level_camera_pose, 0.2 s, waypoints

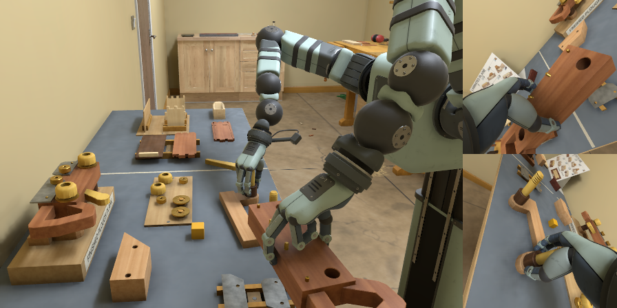R 51 456 908, -1 100 0, -58 0 -82, 33, tips 13 16 104, 20 61 105, 5 62 105, -8 36 47. L 96 330 467, -1 100 -1, 96 1 28, 66, tips 13 -1 104, 20 -80 105, 6 -80 105, -9 -36 47. Base. Camera 1357, 0 37 93, 100 0 0
R513614477499600500442500418033t500500500i500500500m500500500r500500500 L524583367499600499596501528066t500500500i500500500m500500500r500500500 B500500500

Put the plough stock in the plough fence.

R513614477499600500442499418043t499494500i500505500m500504500r500498506 L524582367499600499596501528051t502459492i498520500m499521497
